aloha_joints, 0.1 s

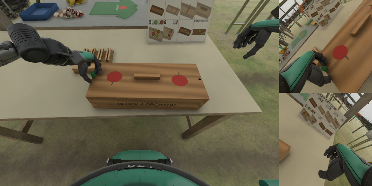R joints 86 86 -70 106 78 -63 22, 518 -415 186, 1 0 -100, 100 -1 1, 52, tips 15 13 124, 21 80 125, 4 80 125, -13 80 121, -28 82 110. L joints 65 74 -59 132 63 -66 38, 445 193 116, -3 0 -100, -94 35 3, 40, tips 15 -19 125, 24 -74 125, 6 -74 125, -10 -40 66, -21 -39 59. Torso joints 233. Base. Head 0 49. Camera 135 0 451, 55 0 -83, 0 -100 0
[1.143, 1.290, -1.032, 2.299, 1.091, -1.154, 0.668, 0.41, 0.015, -0.019, 0.125, 0.024, -0.074, 0.125, 0.006, -0.074, 0.125, -0.010, -0.040, 0.066, -0.021, -0.039, 0.059, 1.502, 1.508, -1.214, 1.854, 1.360, -1.108, 0.390, 0.54, 0.015, 0.013, 0.124, 0.021, 0.080, 0.125, 0.004, 0.080, 0.125, -0.013, 0.080, 0.121, -0.028, 0.082, 0.110, 0.233, 0.000, 0.000, 0.000, -0.001, 0.849]

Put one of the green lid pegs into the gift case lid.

[1.150, 1.288, -1.027, 2.298, 1.101, -1.163, 0.666, 0.41, 0.015, -0.019, 0.125, 0.024, -0.074, 0.125, 0.006, -0.074, 0.125, -0.010, -0.040, 0.066, -0.021, -0.039, 0.059, 1.502, 1.507, -1.215, 1.854, 1.359, -1.108, 0.390, 0.54, 0.015, 0.013, 0.124, 0.021, 0.080, 0.125, 0.004, 0.080, 0.125, -0.013, 0.081, 0.121, -0.028, 0.082, 0.110, 0.233, 0.000, 0.000, 0.000, -0.001, 0.849]
